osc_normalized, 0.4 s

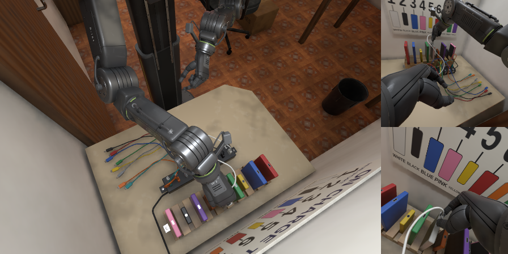R 663 -212 195, 5 25 -97, 99 -13 1, 0, tips 14 31 104, 14 49 106, 5 38 53, -8 36 47, -18 35 43. L 313 -115 204, -19 -72 -66, -98 17 10, 11, tips 13 -23 105, 13 -56 105, 6 -36 62, -9 -34 56, -18 -33 50. Base. Camera 671 -340 759, -35 25 -90, 57 82 1

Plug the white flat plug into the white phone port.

[-0.004, -0.015, -0.003, -0.004, 0.003, -0.007, 0.99, 0.000, 0.000, 0.000, 0.000, 0.000, 0.000, 0.000, 0.000, 0.000, 0.000, 0.000, 0.000, 0.000, 0.000, 0.000, 0.000, 0.000, 0.000, 0.000, 0.000, 0.000, 0.73, 0.000, 0.000, 0.000, 0.000, 0.000, 0.000, 0.000, 0.000, 0.000, 0.000, 0.000, 0.000, 0.000, 0.000, 0.000, 0.000, 0.000, 0.000]
